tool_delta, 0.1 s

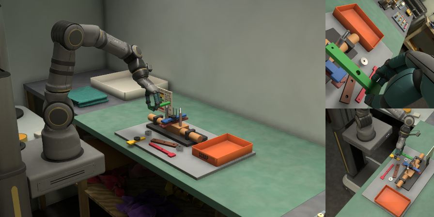R -45 560 1551, 0 100 0, 63 0 -77, 21, tips 12 22 104, 20 55 105, 6 55 106. Base. Camera 711, 0 34 94, 100 1 0

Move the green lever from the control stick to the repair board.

R459471537501499499485t501520493i499490497m499489496 B500500500
